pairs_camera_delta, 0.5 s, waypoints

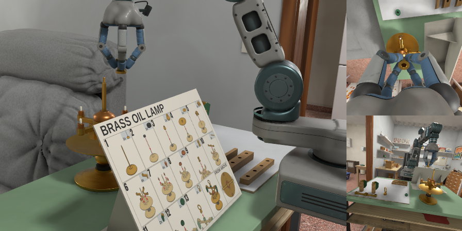R -136 -140 1163, -5 96 26, 12 26 -96, 14, tips 0 -17 157, 15 0 157, 0 16 157, -18 0 157. Base. Camera 498, 4 -96 -26

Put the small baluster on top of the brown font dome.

position x=-38 y=-3 z=-36 rotation rx=+0.3 ry=+0.0 rz=+0.0 grip=-14 thumb thumb_x=+0 thumb_y=+10 thumb_z=-5 index index_x=-16 index_y=+0 index_z=-9 middle middle_x=+0 middle_y=-18 middle_z=-10 ring ring_x=+17 ring_y=+0 ring_z=-9 | base forward=+0 left=+0 turn_left=+0.0
